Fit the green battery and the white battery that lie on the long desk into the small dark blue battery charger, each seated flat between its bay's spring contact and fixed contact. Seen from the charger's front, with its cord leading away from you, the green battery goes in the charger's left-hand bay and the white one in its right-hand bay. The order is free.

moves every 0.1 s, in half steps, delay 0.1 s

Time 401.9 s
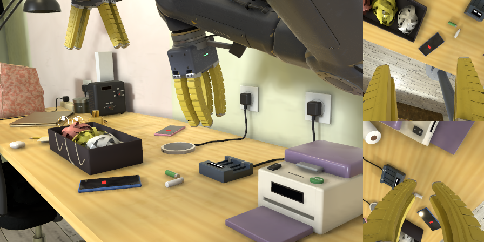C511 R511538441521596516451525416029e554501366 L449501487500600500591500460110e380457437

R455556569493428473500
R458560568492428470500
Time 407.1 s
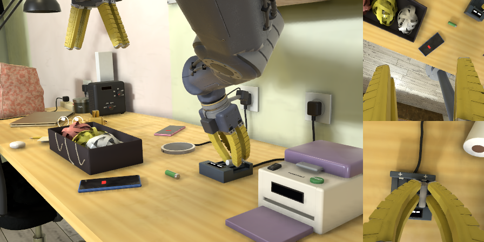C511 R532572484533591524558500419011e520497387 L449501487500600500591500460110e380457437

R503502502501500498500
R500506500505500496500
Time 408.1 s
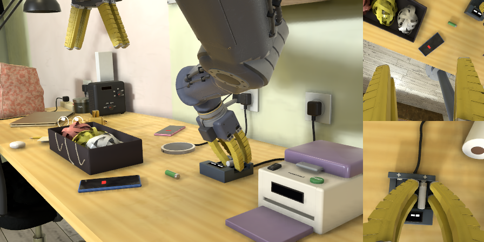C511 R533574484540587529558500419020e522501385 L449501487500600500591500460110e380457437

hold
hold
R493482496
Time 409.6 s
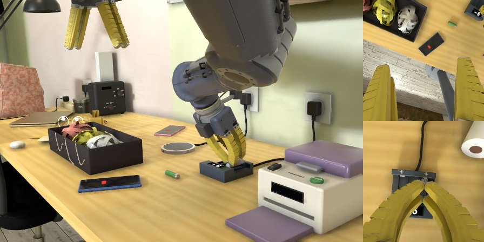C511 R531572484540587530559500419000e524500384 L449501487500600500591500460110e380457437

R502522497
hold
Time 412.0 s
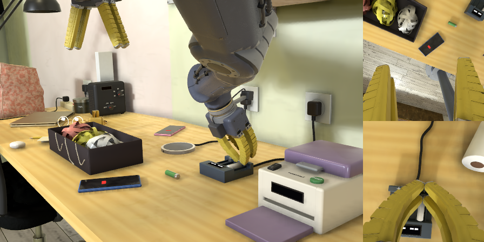C511 R538573488539587531559503420000e519497387 L449501487500600500591500460110e380457437

R456458500512532528500
R436464502516544540500
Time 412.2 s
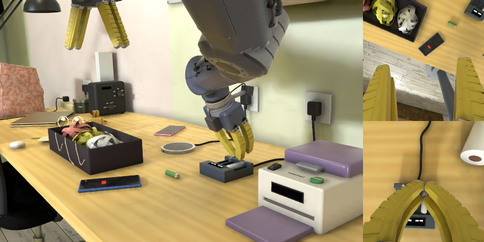C511 R536570488537588531554507416000e522497386 L449501487500600500591500460110e380457437

R428474500517554547500
R421484500514558548500
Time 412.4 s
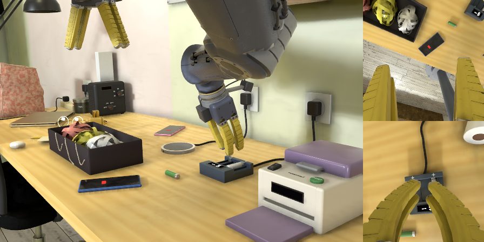C511 R529565488529591531538519410013e524497386 L449501487500600500591500460110e380457437

R416494502511558548500e487508502
R416500502508560549500
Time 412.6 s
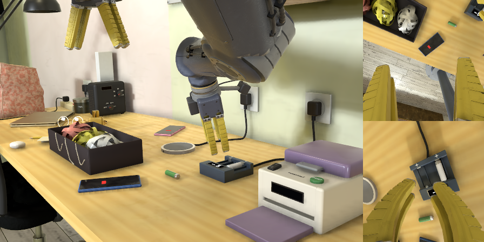C511 R518563488516594531506531405033e523498385 L449501487500600500591500460110e380457437

R417502500504560549500
R417508500499560548500
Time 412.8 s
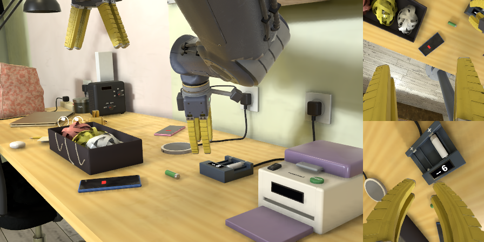C511 R511563489509595532485533407033e522499385 L449501487500600500591500460110e380457437

R423514501498558547500
R431524499496556546500
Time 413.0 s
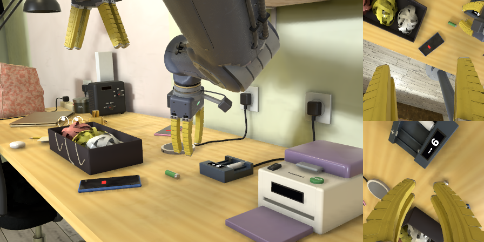C511 R500564489496595531453525416033e518501386 L449501487500600500591500460110e380457437

R443528499495550541500
R460526502493536531500
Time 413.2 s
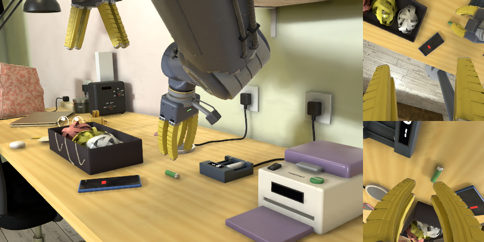C511 R493567488486594531433514427033e515503385 L449501487500600500591500460110e380457437

R474522501494524522500
R488510500497512510500
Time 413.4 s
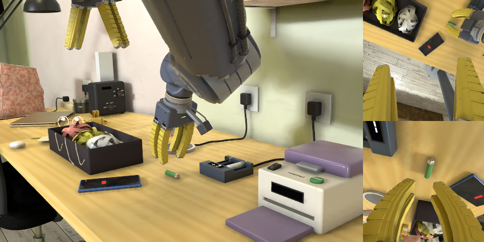C511 R489570489481593531425506434033e512505385 L449501487500600500591500460110e380457437

R498502499499504502500
hold
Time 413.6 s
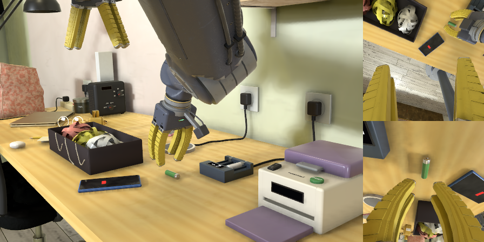C511 R488571489478593530421502439033e511505386 L449501487500600500591500460110e380457437

hold
R497516505
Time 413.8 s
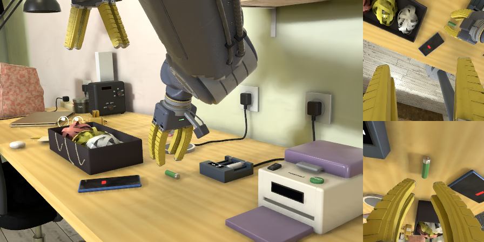C511 R488571489479593531421502439033e511505386 L449501487500600500591500460110e380457437

R494530510
R493534508
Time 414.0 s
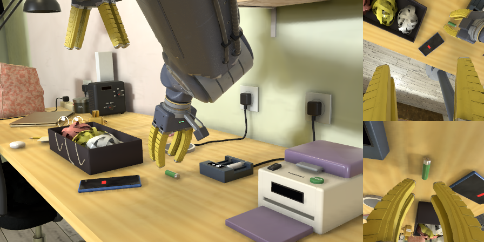C511 R487573489478593530421502439033e510504386 L449501487500600500591500460110e380457437

R496530502
R500528500
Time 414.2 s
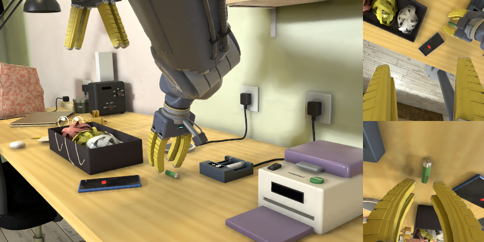C511 R487577490478593530421502439033e506503388 L449501487500600500591500460110e380457437

R499522502502500501475
R500514500
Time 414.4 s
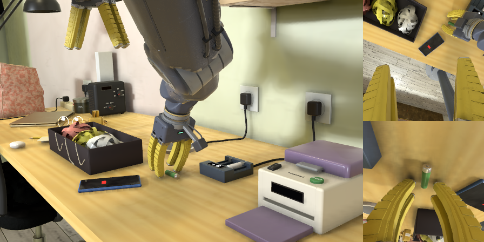C511 R487579490478593530421502439033e503502389 L449501487500600500591500460110e380457437

R500510500
hold
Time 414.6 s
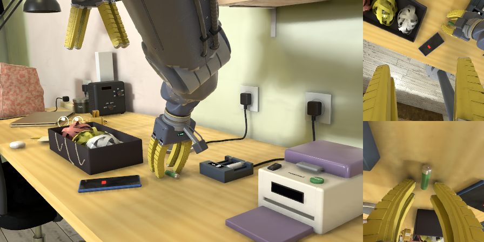C511 R487580490477592531421501439030e502501389 L449501487500600500591500460110e380457437

hold
hold
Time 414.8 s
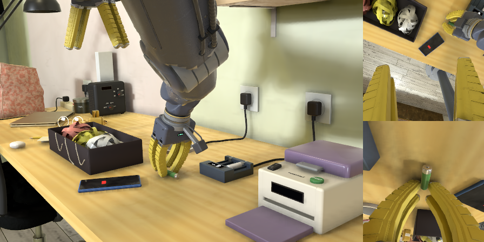C511 R487580490478592531421501439011e502501389 L449501487500600500592500460110e380457437

hold
hold
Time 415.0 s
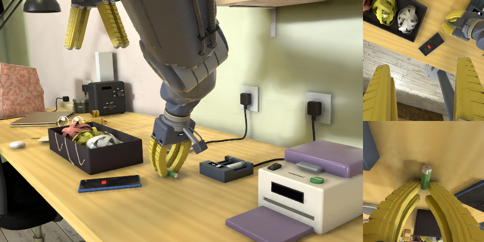C511 R487580490478592531421501439011e502501389 L449501487500600500591500460110e380457437

hold
R502504489499488497500
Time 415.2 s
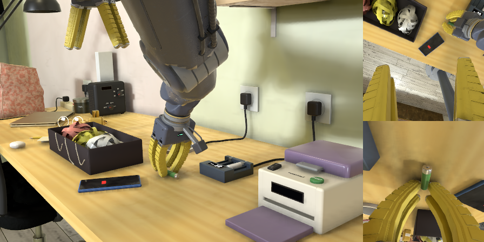C511 R487580490478592531421501439011e502501389 L449501487500600500591500460110e380457437

R502502480499474497500
R502498469500458500500
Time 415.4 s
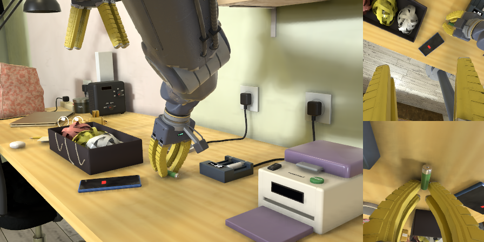C511 R487580490477593530423502436011e502501389 L449501487500600500591500460110e380457437

R502494462500446500500
R501494459500440500500
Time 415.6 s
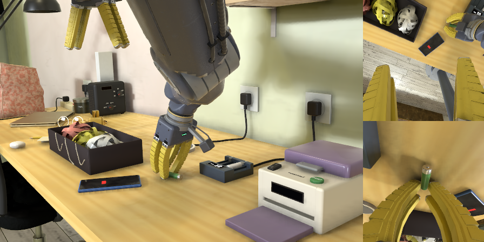C511 R487580485472593525437502422011e505503387 L449501487500600500591500460110e380457437

R502496457500440500500
R506498455499440502500
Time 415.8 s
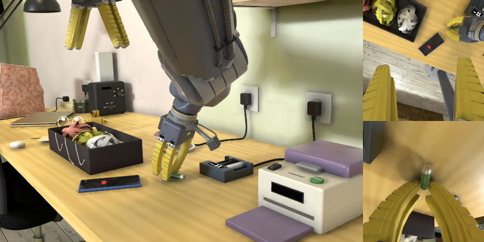C511 R487579481467593518457502410011e508505386 L449501487500600500591500460110e380457437

R507500453497438501500
R506500455498440499500
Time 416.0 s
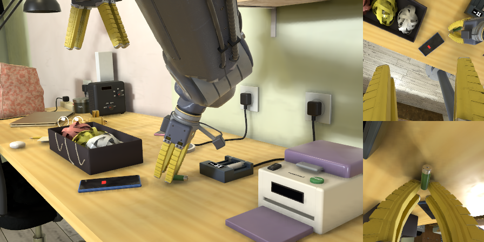C511 R488579476464593510479502402011e510505386 L449501487500600500591500460110e380457437

R506502457500444500500
R509502466499454502500
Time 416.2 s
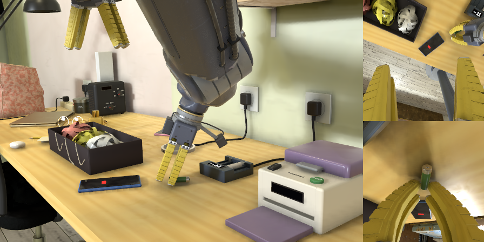C511 R488579471463593502501502400011e510505386 L449501487500600500591500460110e380457437

R507502476497468501512
R503500488498484499500
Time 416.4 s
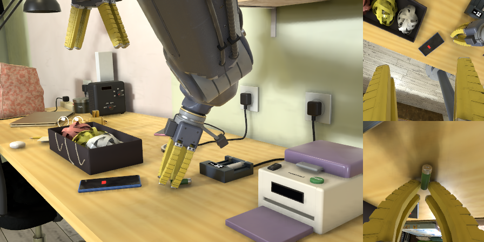C511 R489580468462593496517502402011e510504386 L449501487500600500591500460110e380457437

R500500496500494500500
hold
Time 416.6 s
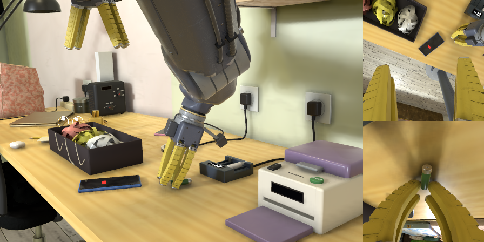C511 R489579467463593494521502402011e509503387 L449501487500600500591500460110e380457437

R500500500
hold
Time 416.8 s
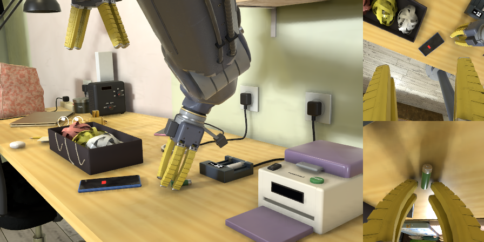C511 R489580467463593494522502402024e509503387 L449501487500600500591500460110e380457437

hold
hold
R504500500503502488508
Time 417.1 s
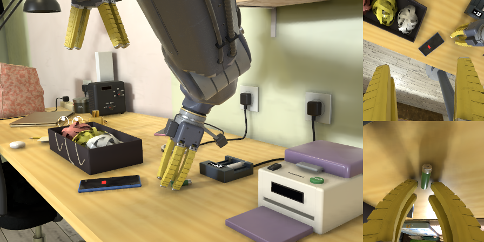C511 R489580466463593494522502402024e509503387 L449501487500600500591500460110e380457437

R508500502505500473500e521520484
R512498503507500460500e518518485
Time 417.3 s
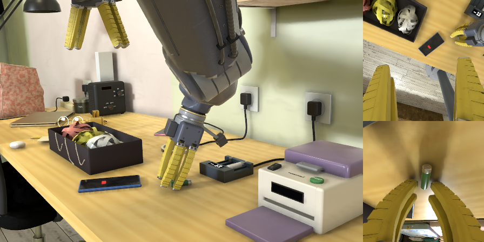C511 R490580467466594494521502402024e510505386 L449501487500600500591500460110e380457437

R514496504509500452500
R514498504511500449500
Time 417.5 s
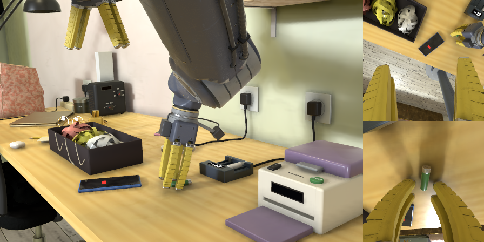C511 R491579467481598497522501402033e512507384 L449501487500600500591500460110e380457437

R517496503511500446500
R517496503511500446500
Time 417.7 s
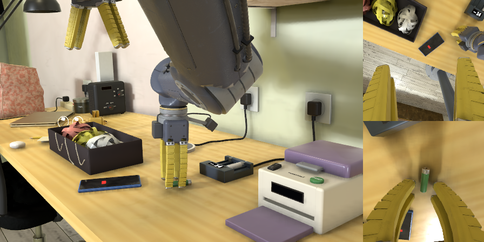C511 R493579467500600501522501402033e512508383 L449501487500600500591500460110e380457437

R516494505512500447500
R516494505511500449500
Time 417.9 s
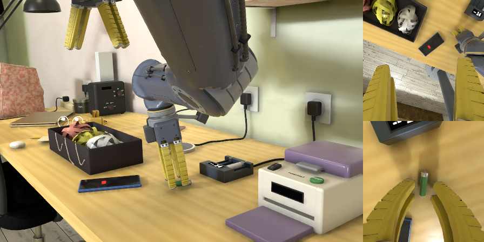C511 R494579467516599504522501402033e510509383 L449501487500600500591500460110e380457437

R516496505509500449500
R511506502506500462500
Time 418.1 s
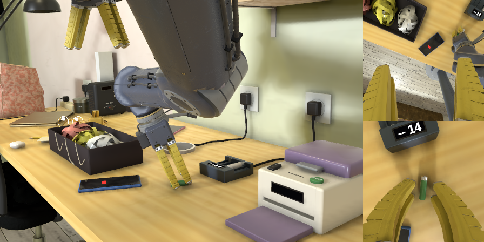C511 R497578468539591510522501403033e506510384 L449501487500600500591500460110e380457437

R506514501504500477475
R504512500503500488500
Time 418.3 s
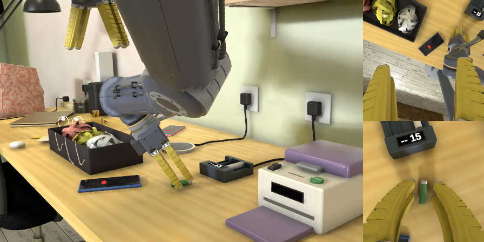C511 R498578468551585512522500403033e501510384 L449501487500600500591500460110e380457437

R503510499
hold
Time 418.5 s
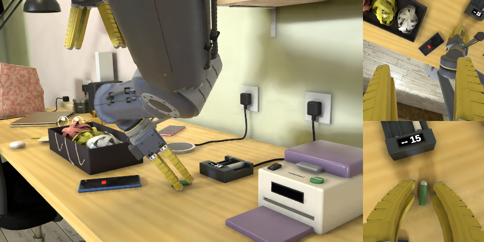C511 R498579468557581513522500403033e499510385 L449501487500600500591500460110e380457437

hold
hold
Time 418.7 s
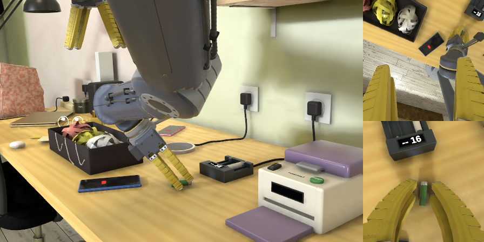C511 R498579469558581514523500403022e499510385 L449501487500600500591500460110e380457437

hold
hold
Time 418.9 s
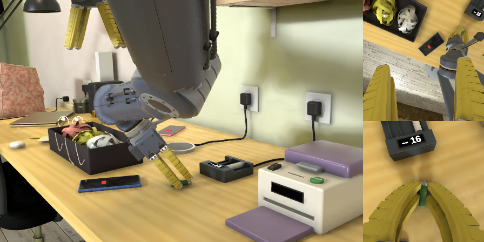C511 R498579469558581513523500403011e499510385 L449501487500600500591500460110e380457437

hold
R503486499499500502500
R506464501501498503500
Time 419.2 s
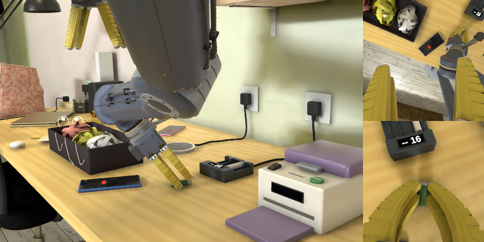C511 R498579469558581513522500403011e499510385 L449501487500600500591500460110e380457437

R523444520500488507500
R542442539499478509500
